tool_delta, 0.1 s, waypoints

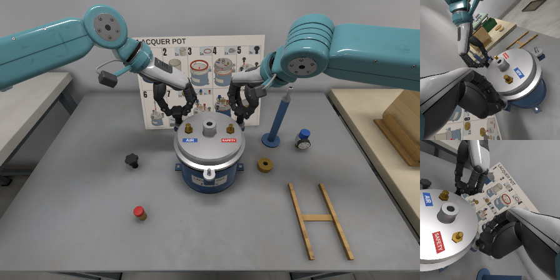R 83 330 378, 0 100 -1, -50 0 86, 26, tips 15 27 124, 24 67 125, 4 67 125. L -86 330 378, -1 100 0, -98 -1 -18, 26, tips 16 -26 124, 23 -67 125, 5 -68 125. Base. Head 0 50. Camera 1278, 0 77 64, 100 0 0

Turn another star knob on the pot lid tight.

R498503500499500565486t505537483i496475490m501486495 L499500500500499564486t503461482i498524490m500514495 B500500500 E501498
